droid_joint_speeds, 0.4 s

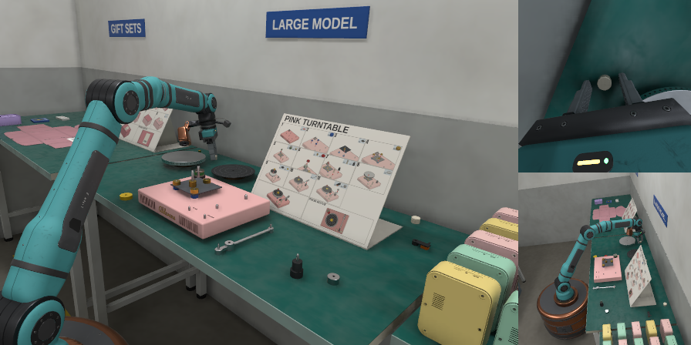R joints -69 33 68 -10 75 -106, 421 855 17, 17 -1 -99, -4 -100 0, 50. Base. Camera 579 -756 460, 2 95 -30, 100 -1 3

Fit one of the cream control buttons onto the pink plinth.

[0.00, 0.00, 0.00, 0.00, 0.01, 0.00, 1.00, 0.000, 0.000, 0.000]
